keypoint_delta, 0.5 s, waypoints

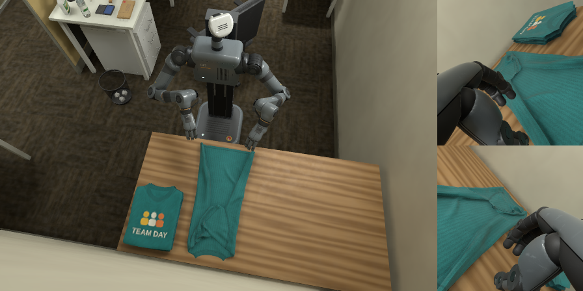R -149 1344 688, 3 99 -17, 21 -17 -96, 36, tips 17 20 123, 26 73 125, 6 73 125, -15 73 121. L 184 1344 631, -10 98 -15, 53 18 83, 52, tips 17 -12 124, 27 -81 125, 6 -81 125, -16 -81 121. Base. Camera 1557, 0 91 41, 100 0 0

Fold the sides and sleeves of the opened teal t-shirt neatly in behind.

R499502496502499498500501506t500500500i500500499m500500500r500500500 L499502497503500504499499496t500500500i500500500m500500500r500500500 B484500500
